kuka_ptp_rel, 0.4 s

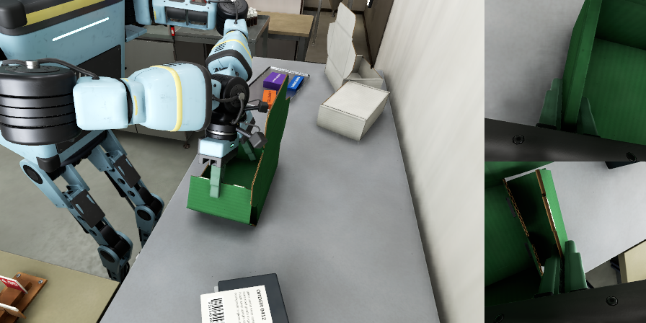R joints 113 14 -108 80 87 -95 60, 531 -135 123, 5 -40 -91, 7 -91 41, 2. L joints 101 29 -109 103 53 -69 91, 521 124 25, 43 4 -90, 9 -100 0, 9. Torso joints 478. Base. Camera 756 -536 600, -29 70 -65, 92 39 1

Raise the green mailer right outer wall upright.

R: PTP_REL {A1 -0.04, A2 1.42, A3 1.37, A4 1.29, A5 0.32, A6 0.73, A7 -0.01}
R: GRIP(22.7)
L: PTP_REL {A1 0.02, A2 -0.12, A3 0.02, A4 0.00, A5 0.01, A6 -0.13, A7 0.07}
L: GRIP(0.0)
